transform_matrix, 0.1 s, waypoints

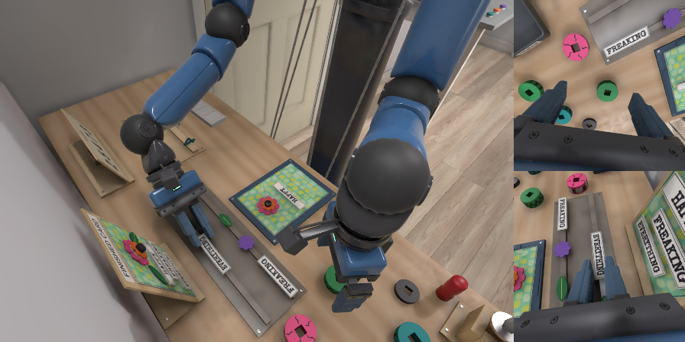R 562 75 40, 7 73 -68, 99 -10 0, 20. L 481 310 119, 1 0 -100, -69 -73 0, 94. Camera 709 342 556, -50 -44 -74, -68 73 3
right matrix: 0.075 0.995 0.073 0.562 0.680 -0.104 0.726 0.075 0.729 -0.004 -0.684 0.040; gripper: 0.020
left matrix: 0.728 -0.686 0.007 0.481 -0.686 -0.728 0.000 0.310 0.005 -0.005 -1.000 0.119; gripper: 0.094

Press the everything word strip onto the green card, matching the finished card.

right matrix: 0.075 0.994 0.074 0.562 0.681 -0.105 0.725 0.076 0.729 -0.004 -0.685 0.059; gripper: 0.016
